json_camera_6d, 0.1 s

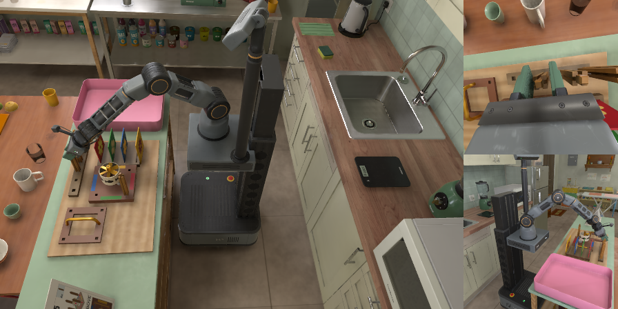R -693 -5 1460, -69 50 52, -10 -78 62, 30. Base. Camera 1336, 7 -62 -78
{"arm": {"position": [-0.693, -0.005, 1.460], "rotation": [-0.713, -0.374, -0.593, -0.104, -0.780, 0.617], "gripper": 0.030}, "base": [0.000, 0.000, 0.000]}

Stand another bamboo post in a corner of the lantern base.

{"arm": {"position": [-0.693, -0.005, 1.460], "rotation": [-0.712, -0.368, -0.597, -0.113, -0.780, 0.615], "gripper": 0.000}, "base": [0.000, 0.000, 0.000]}
